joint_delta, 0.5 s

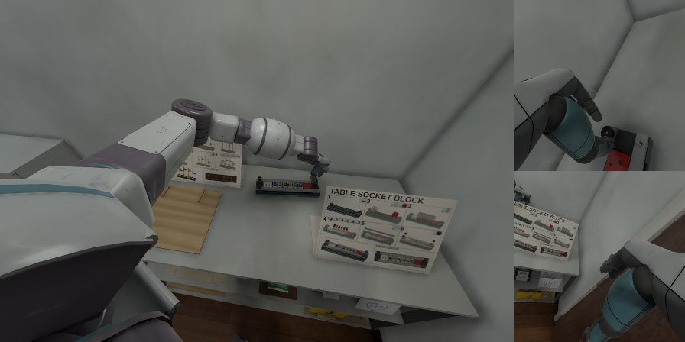R joints -56 51 129 138 117 -101 15, 151 -498 588, 0 0 -100, 100 0 0, 119, tips 21 -14 152, 30 130 154, 6 130 154. L joints 90 39 -103 86 50 -41 52, 809 138 90, 2 0 -100, -96 29 -2, 18, tips 25 -31 153, 23 -84 155, 9 -54 82. Torso joints 547. Base. Head 34 44. Camera 124 46 730, 59 40 -70, 56 -83 0

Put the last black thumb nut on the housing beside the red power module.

R501499502499501499500500t500500500i500500500m500500500 L517504493510511494500502t496501500i499498500m500500510 B500500500
